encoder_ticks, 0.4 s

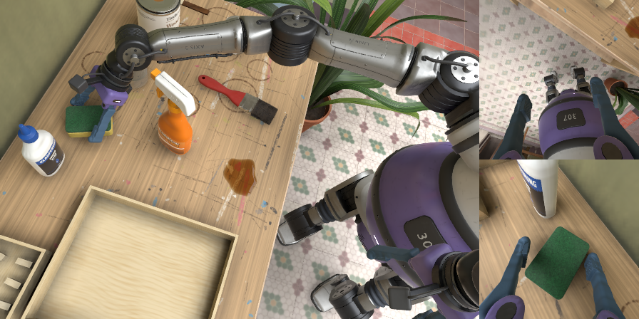R joints 75 51 -73 37 -80 50 -23, 698 -588 32, 63 9 -77, 4 -100 -9, 94. L joints 107 11 -78 98 -71 102 -89, 377 -10 243, 0 0 -100, 0 -100 0, 100. Torso joints 222. Camera 694 -155 751, -34 -26 -91, -86 47 19
2896,2632,1212,2472,1140,2615,1782,94,3262,2170,1164,3161,1237,3213,1035,100,222

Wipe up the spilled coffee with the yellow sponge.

2892,2623,1216,2454,1145,2613,1769,54,3262,2170,1164,3161,1237,3213,1035,100,222
